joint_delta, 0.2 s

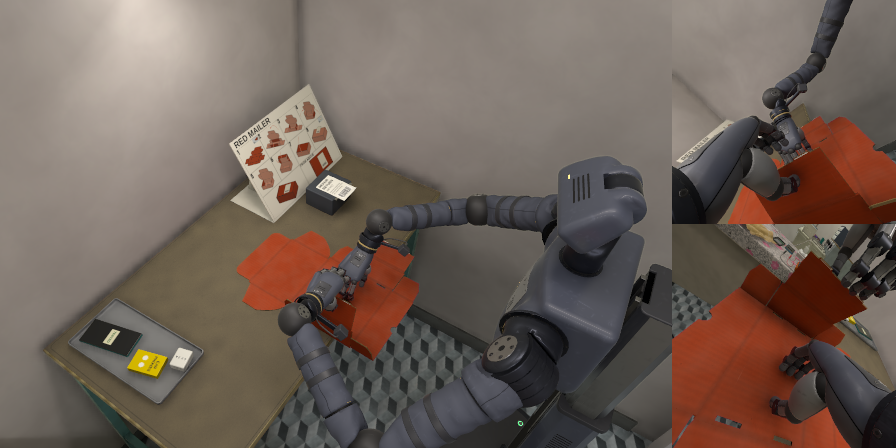R joints 49 22 -60 85 73 -65 -37, 522 0 837, 1 0 -100, 12 99 0, 41, tips 14 20 124, 21 75 125, 4 76 125, -12 77 122, -27 78 109. L joints 38 42 -32 95 109 -70 -60, 506 123 970, 3 -47 -88, -6 88 -47, 47, tips 15 -16 124, 21 -78 126, 4 -78 125, -12 -78 122, -27 -81 109. Torso joints 704. Base. Camera 135 765 2019, 36 -59 -73, -84 -54 2

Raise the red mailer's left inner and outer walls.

R494499497492499506493501t501500500i500502500m500499500r500500500l500500500 L544470431530422535584499t500498500i500500500r500500500l500500500 T499 B500500500
